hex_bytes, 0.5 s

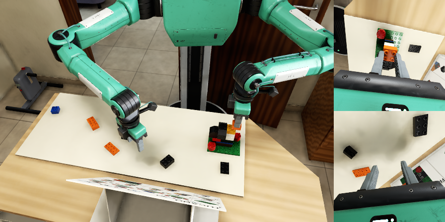R -153 766 554, 1 100 0, 69 -1 -73, 52. L 222 715 603, 0 100 0, -20 0 -98, 25. Base. Camera 877, -4 73 68, 100 5 0

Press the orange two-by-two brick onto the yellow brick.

80080080080080080087E80F7F085C80D7E8800FFF800800800
